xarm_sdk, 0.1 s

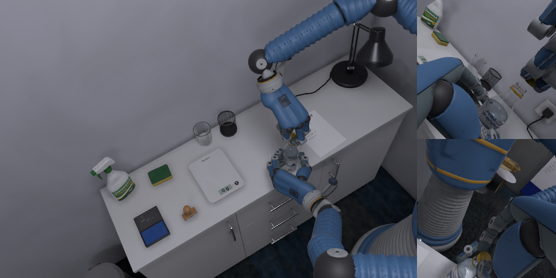R 658 -168 254, 0 1 -100, -75 66 0, 22, tips 27 51 198, 42 97 200, 11 100 199, -19 68 93. L 655 -152 109, 10 -93 -34, -99 -11 0, 53, tips 27 -34 198, 36 -114 200, 7 -113 200, -22 -108 194. Camera 569 609 1425, 28 -49 -83, -95 -28 -15
right.set_servo_cartesian([658.1, -167.9, 253.7, 179.7, 0.6, -131.2])
right.set_gripper_position(120)
right.move_thumb(26.7, 50.6, 198.0)
right.move_index(42.0, 96.8, 199.9)
right.move_middle(11.4, 99.6, 199.4)
right.move_ring(-18.6, 67.8, 93.1)
left.set_servo_cartesian([654.8, -151.7, 108.5, -179.5, -69.9, -84.4])
left.set_gripper_position(294)
left.move_thumb(26.8, -34.4, 197.8)
left.move_index(36.4, -113.8, 199.9)
left.move_middle(6.7, -113.1, 199.6)
left.move_ring(-22.2, -107.6, 193.5)

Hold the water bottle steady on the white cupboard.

right.set_servo_cartesian([655.7, -161.4, 252.5, 179.6, -0.1, -125.2])
right.set_gripper_position(39)
right.move_thumb(26.8, 55.4, 196.8)
right.move_index(41.3, 94.8, 198.9)
right.move_middle(11.3, 97.4, 198.6)
right.move_ring(-18.5, 67.4, 93.4)
left.set_servo_cartesian([654.7, -151.7, 108.5, -179.9, -70.0, -84.0])
left.set_gripper_position(211)
left.move_thumb(29.6, -68.9, 189.6)
left.move_index(36.0, -91.9, 194.7)
left.move_middle(7.2, -102.5, 196.3)
left.move_ring(-21.9, -103.8, 192.6)
